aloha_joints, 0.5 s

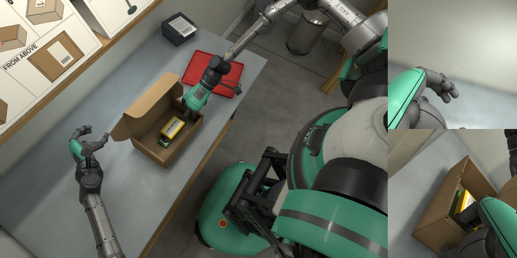R joints 101 34 -141 97 14 15 51, 442 -55 38, 18 17 -97, 0 99 17, 3, tips 15 31 124, 25 49 125, 5 50 124, -10 44 56, -22 41 52. L joints 63 57 -82 78 137 -10 6, 628 220 138, 24 -82 -53, -96 -28 0, 45, tips 15 -17 124, 24 -77 126, 6 -77 125, -10 -40 66, -21 -39 59. Torso joints 316. Base. Camera 227 320 814, 20 -38 -90, -83 -55 5
[1.098, 0.990, -1.431, 1.369, 2.385, -0.169, 0.109, 0.47, 0.015, -0.017, 0.124, 0.024, -0.077, 0.126, 0.006, -0.077, 0.125, -0.010, -0.040, 0.066, -0.021, -0.039, 0.059, 1.764, 0.589, -2.459, 1.685, 0.236, 0.261, 0.892, 0.03, 0.015, 0.031, 0.124, 0.025, 0.049, 0.125, 0.005, 0.050, 0.124, -0.010, 0.044, 0.056, -0.022, 0.041, 0.052, 0.316, 0.000, 0.000, 0.000]

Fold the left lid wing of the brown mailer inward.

[1.544, 1.065, -2.088, 1.695, 2.557, 0.290, 0.243, 0.47, 0.015, -0.017, 0.124, 0.024, -0.077, 0.126, 0.006, -0.077, 0.125, -0.010, -0.040, 0.066, -0.022, -0.039, 0.059, 1.722, 0.593, -2.444, 1.655, 0.237, 0.276, 0.878, 0.00, 0.019, 0.067, 0.108, 0.019, 0.035, 0.118, 0.005, 0.037, 0.116, -0.010, 0.043, 0.056, -0.021, 0.040, 0.052, 0.315, 0.000, 0.000, 0.000]
